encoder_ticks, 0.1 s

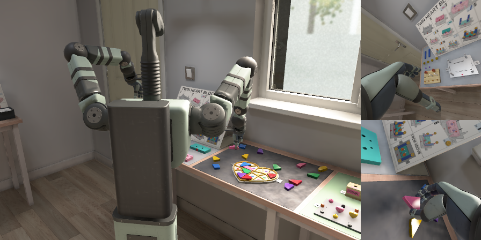R joints 132 25 -4 112 1 18 -21, 517 -322 57, 0 -1 -100, 100 -9 0, 25, tips 12 19 104, 21 59 106, 5 55 105, -8 34 51. L joints 155 31 39 108 50 -13 -19, 524 203 307, 0 0 -100, -100 0 0, 81, tips 13 10 103, 18 -89 104, 3 -89 105, -11 -90 102. Torso joints 691. Base. Camera -914 -262 661, 94 16 -31, 16 -99 -2
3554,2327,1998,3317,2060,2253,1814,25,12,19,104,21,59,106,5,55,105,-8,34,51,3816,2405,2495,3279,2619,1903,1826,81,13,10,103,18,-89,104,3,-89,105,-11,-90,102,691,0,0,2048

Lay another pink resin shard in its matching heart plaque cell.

3625,2388,1912,3404,1986,2269,1676,10,13,27,103,20,54,105,5,53,104,-8,34,49,3816,2404,2495,3279,2619,1903,1826,81,13,10,103,18,-89,104,3,-89,105,-11,-90,102,691,0,0,2048
